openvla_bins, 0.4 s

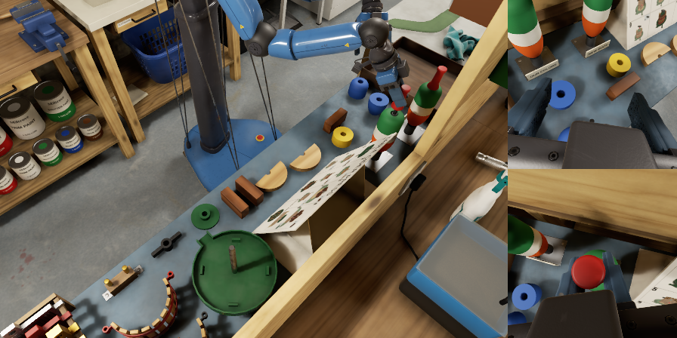R 428 -204 1031, 55 64 54, -37 76 -54, 26. L 409 -409 1228, 3 100 6, -100 3 -1, 94. Base. Camera 1013, 0 -57 -82

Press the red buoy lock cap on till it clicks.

129 136 137 128 128 128 0 128 128 128 128 128 128 255 128 128 128
